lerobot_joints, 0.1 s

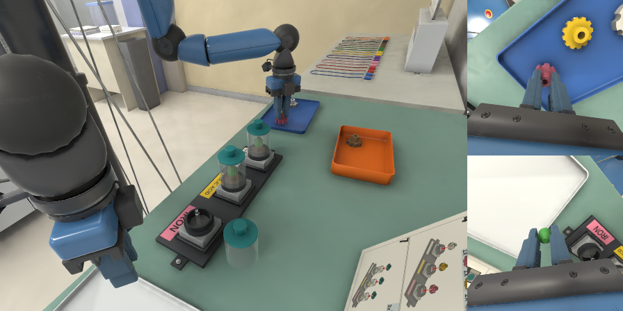R joints 14 -10 118 0 -108 -56, 356 -284 111, 0 1 -100, -66 75 0, 20. L joints 21 0 95 0 -95 -71, 410 346 37, 0 0 -100, 77 64 0, 16. Torso joints 831. Base. Camera 574 -387 403, -35 74 -58, 92 39 -7
{"right_j1.pos": 14.2, "right_j2.pos": -10.4, "right_j3.pos": 118.5, "right_j4.pos": 0.3, "right_j5.pos": -108.1, "right_j6.pos": -55.8, "right_grip.pos": 21, "left_j1.pos": 21.5, "left_j2.pos": -0.3, "left_j3.pos": 95.1, "left_j4.pos": 0.0, "left_j5.pos": -94.6, "left_j6.pos": -71.4, "left_grip.pos": 17, "t1.pos": 830.6, "forward.pos": 0.0, "left.pos": 0.0, "turn_left.pos": 0.0}

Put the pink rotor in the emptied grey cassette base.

{"right_j1.pos": 14.3, "right_j2.pos": -10.4, "right_j3.pos": 118.5, "right_j4.pos": 0.3, "right_j5.pos": -108.1, "right_j6.pos": -55.8, "right_grip.pos": 0, "left_j1.pos": 21.2, "left_j2.pos": -0.4, "left_j3.pos": 99.2, "left_j4.pos": 0.0, "left_j5.pos": -98.8, "left_j6.pos": -71.1, "left_grip.pos": 0, "t1.pos": 830.6, "forward.pos": 0.2, "left.pos": 0.0, "turn_left.pos": 0.0}
